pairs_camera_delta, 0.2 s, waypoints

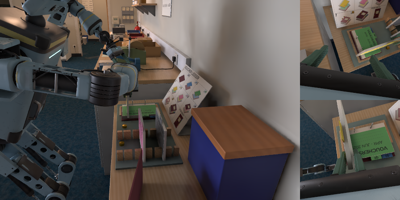R -124 -27 1102, -8 45 89, 99 -5 12, 20. L -165 -227 1295, 59 80 9, -38 38 -84, 110. Base. Camera 591, 1 -91 -41

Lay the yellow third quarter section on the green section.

R: position x=+1 y=+4 z=-8 rotation rx=+4.5 ry=-0.3 rz=+0.8 grip=-20 | L: position x=+0 y=+0 z=+0 rotation rx=+0.0 ry=+0.0 rz=+0.0 | base forward=+0 left=+0 turn_left=+0.0
